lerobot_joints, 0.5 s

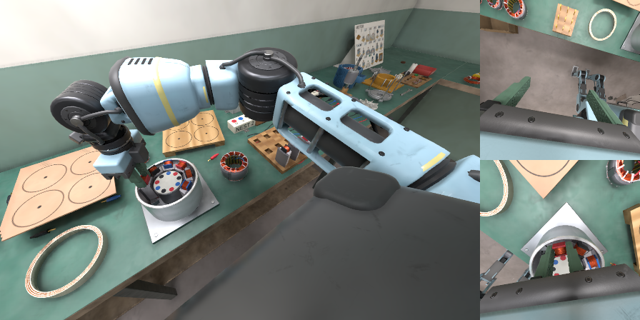R joints 128 6 -98 74 -80 86 10, 549 18 111, 0 0 -100, 84 -54 0, 24. L joints 53 127 14 104 137 -114 21, 279 432 434, 0 0 -100, 0 -100 0, 110. Torso joints 364. Base. Head -36 48. Camera 193 -46 463, 54 -39 -74, -59 -81 0
{"right_j1.pos": 128.1, "right_j2.pos": 5.5, "right_j3.pos": -97.7, "right_j4.pos": 73.7, "right_j5.pos": -80.2, "right_j6.pos": 85.5, "right_j7.pos": 9.7, "right_grip.pos": 22, "left_j1.pos": 53.1, "left_j2.pos": 127.3, "left_j3.pos": 13.9, "left_j4.pos": 103.9, "left_j5.pos": 137.5, "left_j6.pos": -113.7, "left_j7.pos": 21.3, "left_grip.pos": 100, "t1.pos": 364.1, "forward.pos": 0.0, "left.pos": 0.0, "turn_left.pos": 0.0, "pan.pos": -36.0, "tilt.pos": 48.0}

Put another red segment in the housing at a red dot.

{"right_j1.pos": 127.5, "right_j2.pos": 5.9, "right_j3.pos": -97.9, "right_j4.pos": 74.3, "right_j5.pos": -80.9, "right_j6.pos": 84.5, "right_j7.pos": 9.9, "right_grip.pos": 31, "left_j1.pos": 53.1, "left_j2.pos": 127.3, "left_j3.pos": 13.9, "left_j4.pos": 103.9, "left_j5.pos": 137.5, "left_j6.pos": -113.7, "left_j7.pos": 21.3, "left_grip.pos": 100, "t1.pos": 364.2, "forward.pos": -0.1, "left.pos": -0.1, "turn_left.pos": 0.0, "pan.pos": -36.0, "tilt.pos": 48.0}
